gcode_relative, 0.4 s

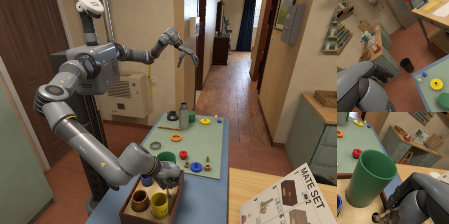R 514 -545 123, -2 5 -100, 84 54 1, 7, tips 16 31 123, 24 54 125, 6 55 124, -13 40 64. L 568 215 376, 0 0 -100, -100 0 0, 96, tips 17 13 122, 29 -106 123, 6 -107 125, -18 -107 121. Base. Camera 589 -1010 663, -12 88 -46, 99 11 -4

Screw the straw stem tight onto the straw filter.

T1 G91 G1 X2.3 Y-0.7 Z-0.2 A-0.8 B1.3 C-31.3 S0.0
T1 M100 (thumb) 0.7 6.1 -2.2
T1 M100 (index) -0.1 -2.3 -1.0
T1 M100 (middle) 0.0 -2.4 -1.7
T1 M100 (ring) -0.1 0.1 -4.7
